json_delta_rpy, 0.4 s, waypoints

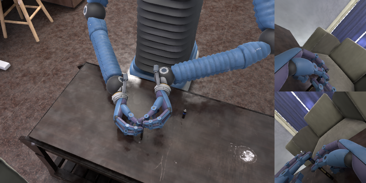R 790 119 78, 28 96 -4, 96 -28 0, 8, tips 15 31 144, 24 53 142, 7 54 142, -9 33 64. L 789 125 119, 90 -44 -7, -44 -90 -1, 6, tips 14 -30 144, 23 -52 142, 6 -52 142, -9 -35 58. Camera 1203 262 807, -59 -23 -77, -37 93 0

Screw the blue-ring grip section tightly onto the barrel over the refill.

{"right": {"position": {"x": 0.0, "y": -0.1, "z": -0.5}, "rotation": {"roll": 0.0, "pitch": 0.0, "yaw": 0.3}, "grip": 0.00, "thumb": {"thumb_x": 1.0, "thumb_y": 11.3, "thumb_z": -0.7}, "index": {"index_x": -1.0, "index_y": -7.0, "index_z": -2.0}, "middle": {"middle_x": -0.3, "middle_y": -5.3, "middle_z": -2.7}, "ring": {"ring_x": 0.0, "ring_y": 1.5, "ring_z": -4.4}}, "left": {"position": {"x": 0.2, "y": 0.8, "z": -0.5}, "rotation": {"roll": -0.3, "pitch": 0.0, "yaw": -2.6}, "grip": 0.00, "thumb": {"thumb_x": -0.1, "thumb_y": -8.1, "thumb_z": -0.2}, "index": {"index_x": -0.9, "index_y": 4.2, "index_z": -1.7}, "middle": {"middle_x": 0.4, "middle_y": 4.8, "middle_z": -3.0}, "ring": {"ring_x": 0.0, "ring_y": -0.1, "ring_z": 0.0}}}
